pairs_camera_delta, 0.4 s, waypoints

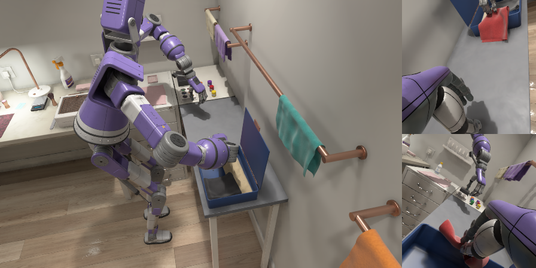R 71 71 1354, -5 45 89, -16 -88 44, 0, tips 15 38 125, 22 52 126, 3 52 126, -12 47 122. L -27 -190 1630, -5 70 71, -79 -46 40, 36, tips 15 -21 125, 21 -72 125, 4 -72 125, -12 -73 122. Base. Camera 1757, -6 -75 -65

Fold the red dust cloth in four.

R: position x=-1 y=+16 z=-14 rotation rx=+1.5 ry=-0.4 rz=+0.2 thumb thumb_x=+0 thumb_y=+14 thumb_z=-4 index index_x=-2 index_y=-7 index_z=-2 middle middle_x=+0 middle_y=-4 middle_z=-2 ring ring_x=+0 ring_y=+1 ring_z=+0 | L: position x=-1 y=+1 z=-1 rotation rx=-0.1 ry=-0.2 rz=-0.3 thumb thumb_x=+0 thumb_y=+0 thumb_z=+0 index index_x=+0 index_y=+0 index_z=+0 | base forward=+0 left=+0 turn_left=+0.0
